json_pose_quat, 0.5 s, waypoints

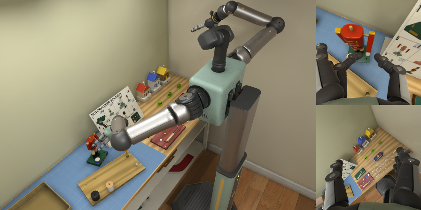R 402 -482 629, 63 -12 -77, -58 -73 -36, 126, tips 0 -75 145, 23 74 147, 0 74 147, -23 74 147. L 625 369 182, 66 22 -72, 33 -95 1, 27, tips 0 23 144, 23 -96 135, 0 -22 146, -23 -96 135. Base. Camera -367 1024 1366, 48 -60 -64, -80 -60 -4
{"right": {"position": [0.402, -0.482, 0.629], "rotation": [0.072, -0.869, 0.360, -0.333], "gripper": 0.126, "thumb": [0.000, -0.075, 0.145], "index": [0.023, 0.074, 0.147], "middle": [0.000, 0.074, 0.147], "ring": [-0.023, 0.074, 0.147]}, "left": {"position": [0.625, 0.369, 0.182], "rotation": [0.056, -0.913, -0.156, -0.373], "gripper": 0.027, "thumb": [0.000, 0.023, 0.144], "index": [0.023, -0.096, 0.135], "middle": [0.000, -0.022, 0.146], "ring": [-0.023, -0.096, 0.135]}, "base": [0.000, 0.000, 0.000]}

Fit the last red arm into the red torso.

{"right": {"position": [0.401, -0.482, 0.629]}, "left": {"position": [0.637, 0.390, 0.226], "rotation": [0.050, -0.924, -0.148, -0.348], "gripper": 0.053, "thumb": [0.000, 0.038, 0.144], "index": [0.023, -0.103, 0.130], "middle": [0.000, -0.036, 0.146], "ring": [-0.023, -0.102, 0.129]}}
